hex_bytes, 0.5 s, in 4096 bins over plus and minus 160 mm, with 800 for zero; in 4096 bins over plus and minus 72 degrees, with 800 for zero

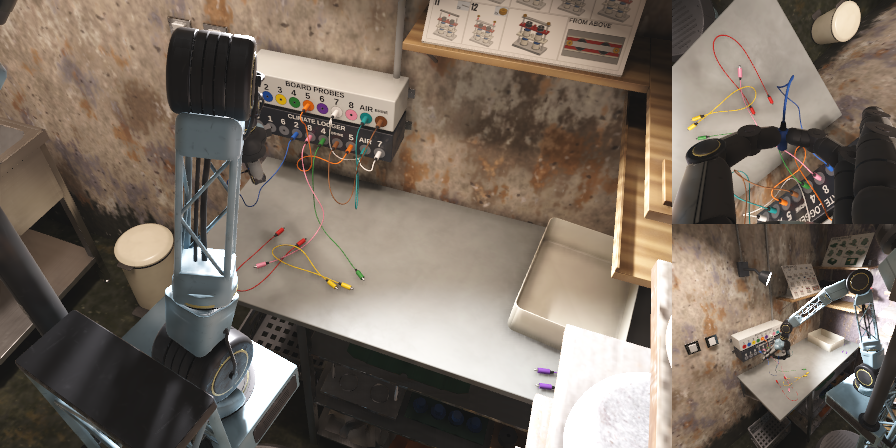R -240 935 1113, -5 96 26, -42 -26 87, 4, tips 0 -16 157, 30 108 170, 0 12 160, -30 106 172. Base. Camera 1239, -1 72 70, 100 2 0

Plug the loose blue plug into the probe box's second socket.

760B986EE6038D8626FFF800800800800800800800800800800800800800800800
